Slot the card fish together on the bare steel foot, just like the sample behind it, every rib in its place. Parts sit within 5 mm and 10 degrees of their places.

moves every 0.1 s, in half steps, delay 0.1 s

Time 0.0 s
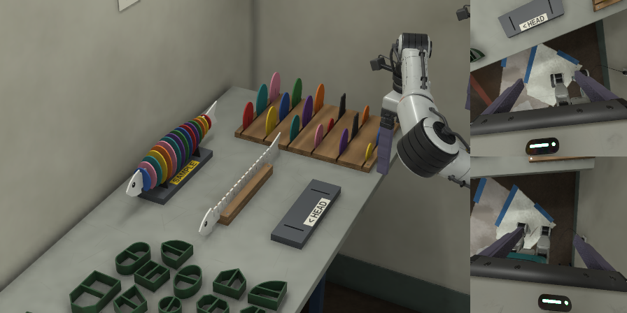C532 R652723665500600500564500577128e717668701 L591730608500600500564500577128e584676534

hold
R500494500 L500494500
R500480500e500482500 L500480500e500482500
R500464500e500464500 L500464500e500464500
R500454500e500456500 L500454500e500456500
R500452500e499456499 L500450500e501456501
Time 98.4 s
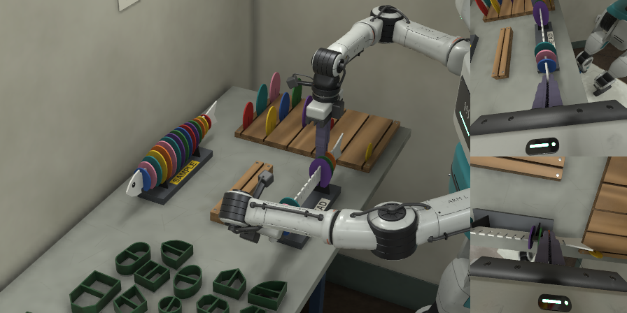C532 R555763658500600500547500588003e599697719 L523766589533571562589500454003e570709518

R500508500
R500506500
hold
hold
R500500500
hold
hold
hold
R500500500500500500510
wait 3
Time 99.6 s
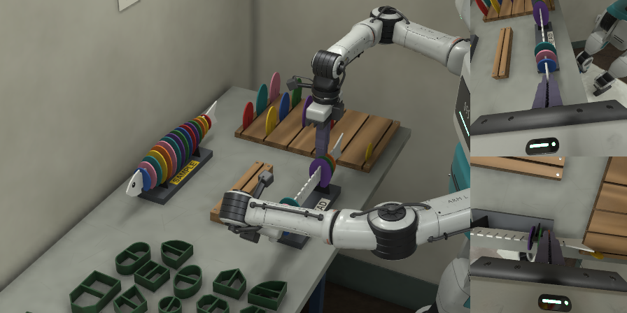C532 R555764658500600500547500588003e599697719 L523766589533571562589500454003e570709518

hold
hold
R500496500
R500486500
R500468500
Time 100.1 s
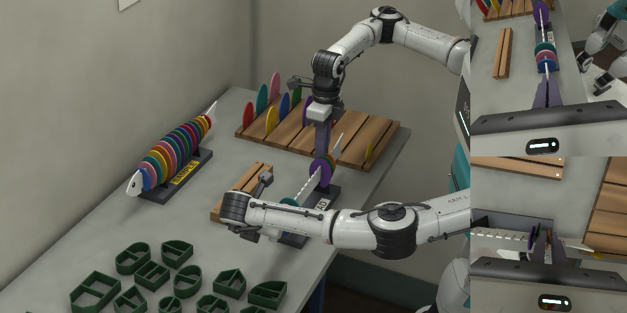C532 R555762658500600500547500588013e599697719 L523766589533571562589500454003e570709518

R499442501
R507430507500506500507
R525444523500520500500
R541468539500536500500
R549490547500552500500
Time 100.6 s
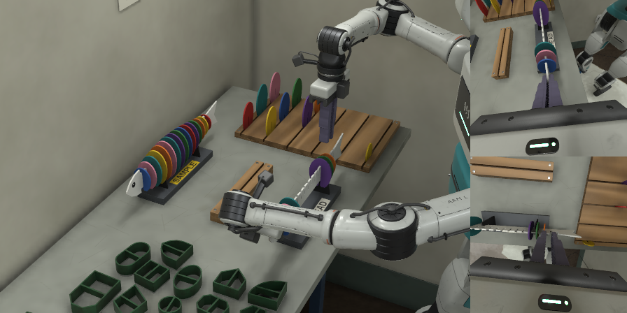C532 R560748663500600500560500580020e605692723 L523766589533571562589500454003e570709518

R552506547500562500500
R552516547501566499500
R552520547501566499500
R552522547500566500500
R551524546500566500500
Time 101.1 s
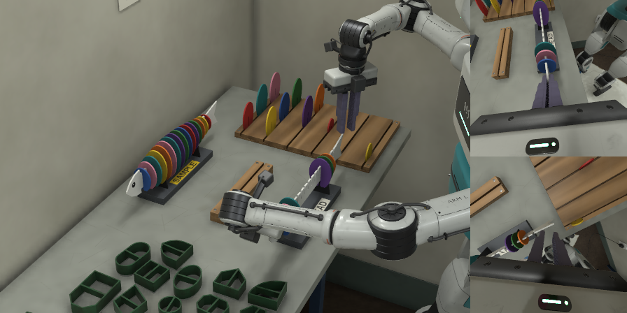C532 R573751675500600500593500536020e619694732 L523766589533571562589500453003e570709518

R549524547501566499500
R551526546500566497500
R549528544499566499500
R545532543500562500500
R545540540500550500500
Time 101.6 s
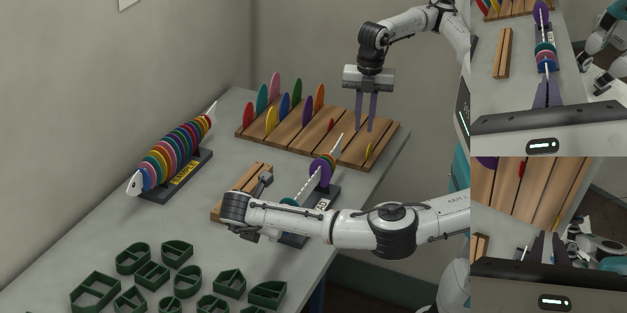C532 R587759688500600500596500473020e641698738 L523766589533571562589500454003e570709518

R536542534500534500500
R522536520
R510526507501502499500
R503512503
hold
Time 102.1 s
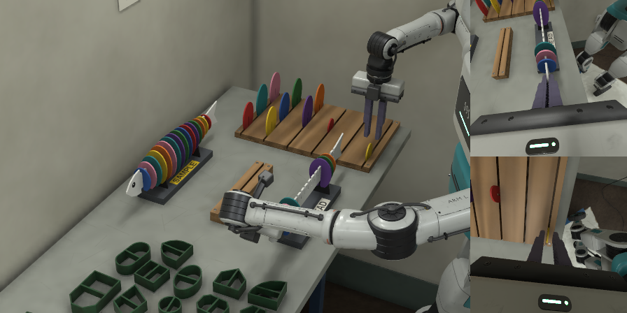C532 R594768694500600500589500454020e655699738 L523766589533571562589500453003e570709518

hold
R499510501
R499522501
R499534499
R500538500
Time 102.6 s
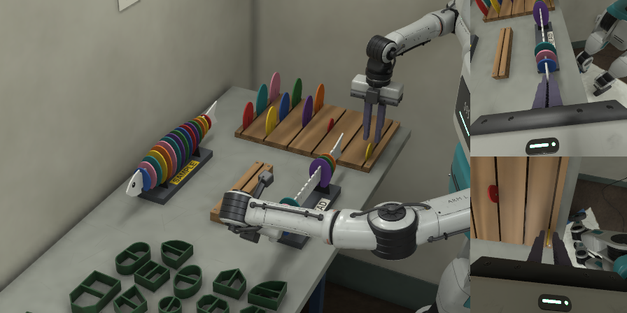C532 R593773695500600500589500454020e654699738 L523766589533571562589500454003e570709518

R500530500
R500520500
hold
hold
R501500499500500500480
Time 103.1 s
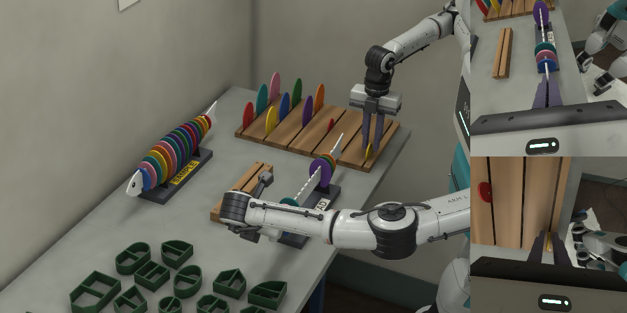C532 R593778695500600500589500454020e653699738 L523766589533571562589500454003e570709518

hold
hold
hold
hold
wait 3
R499488501
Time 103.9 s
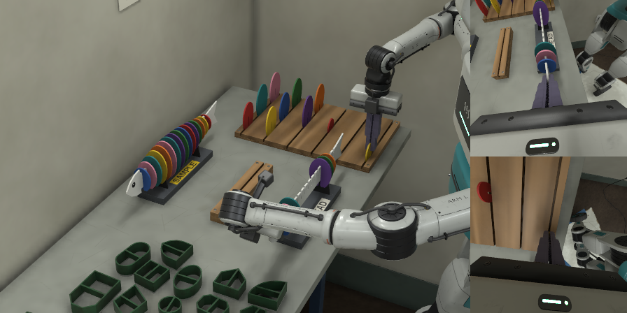C532 R593778695500600500589500454003e653700738 L523766589533571562589500454003e570709518

R497472500
R492452494501496501500
R485440487501488501500
R478444480500468500500
R468452473499448499500
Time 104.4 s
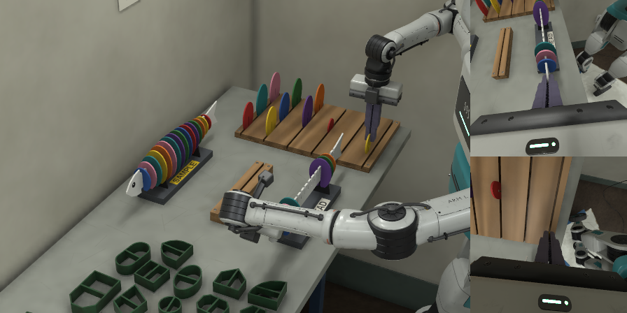C532 R591766693500600500592500461003e649699738 L523766589533571562589500454003e570709518

R462458467499438499500e435490497 Le500502500
R459462464500438500500
R458464463500438500500
R458468463500438500500
R455470463499438501500
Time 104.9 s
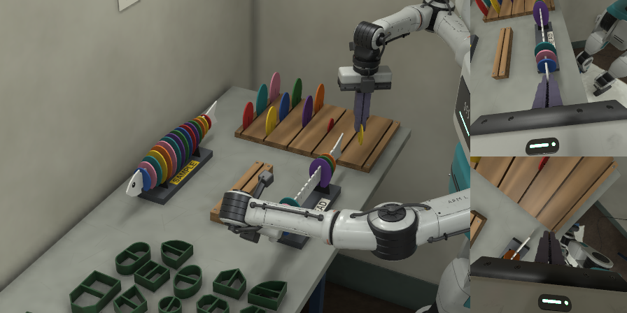C532 R580755683501600500598499519003e630696736 L523766589533571562589500454003e570710518

R457472461500438500500
R455474460500438500500e438482477
R455476460500440500500e441482474
R454476461499440501500e442486470
R452482460499440501500e447486468
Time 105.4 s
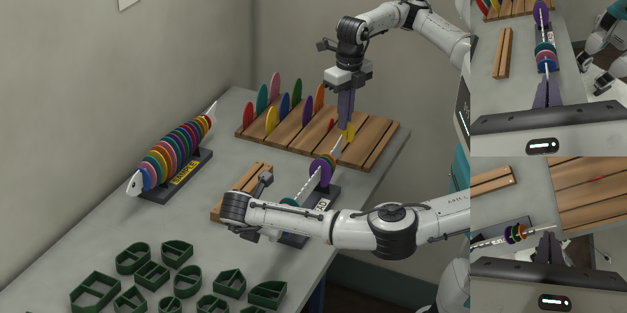C532 R568747672501600500571499571003e613692728 L523766589533571562589500454003e570710518

R452492457500456500500e445494467
R455504460500474500500e449496466
R471516476500488503500e472504480
R489520491500496503500e493510496
R499514499
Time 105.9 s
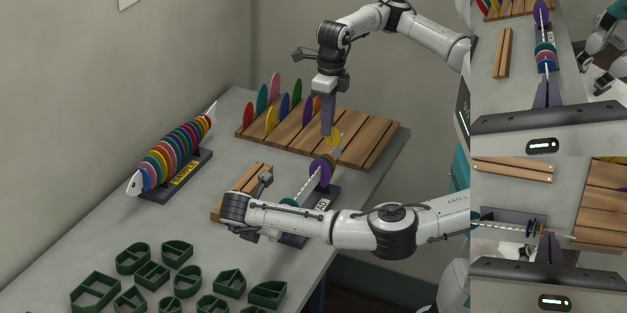C532 R557748663500600500547500588003e603692722 L523766589533571562589500454003e570710518

hold
hold
hold
R501502501
R501506501
R500510503
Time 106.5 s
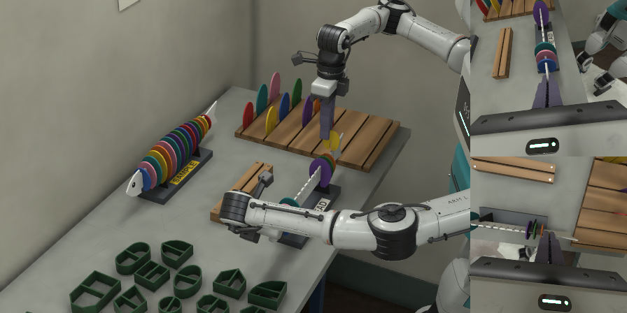C532 R557749663500600500546500589003e603692722 L523766589533571562589500454003e570710518

R500510503
R500510500
R501510499
R501510499
R500510500
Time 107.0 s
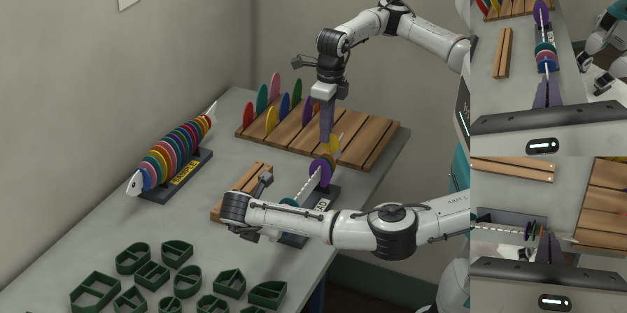C532 R557752663500600500547500589003e603693722 L523766589533571562589500454003e570710518

R500510500
R500510500
R500512500
R500514500
R500514500
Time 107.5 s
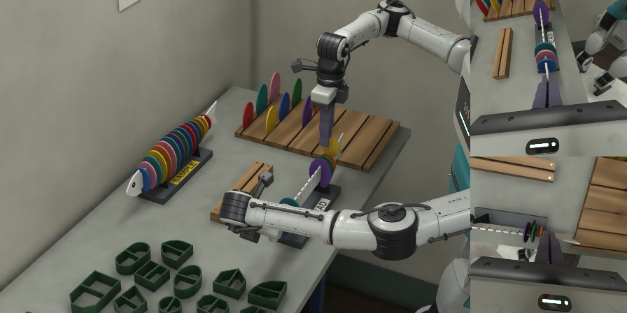C532 R557755663500600500547500589003e603694722 L523766589533571562589500453003e570710518

R500512500
R500512500
R500512500
R500514500
R500514500
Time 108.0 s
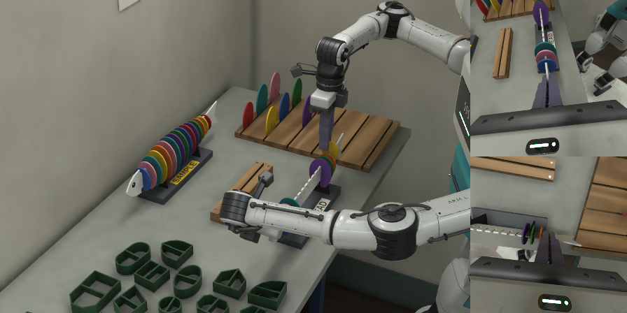C532 R557758663500600500547500589003e603696722 L523766589533571562589500453003e570710518

R500514500
R500512500
R500512500
R500514500
R500514500
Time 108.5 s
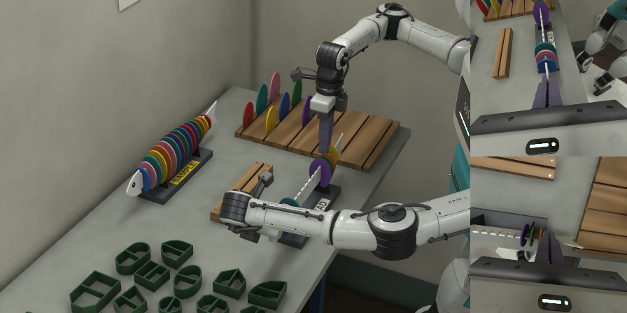C532 R557761663500600500547500589003e603697722 L523766589533571562589500454003e570710518

R500512500
R500512500
R500514500
R500514500
R500512500
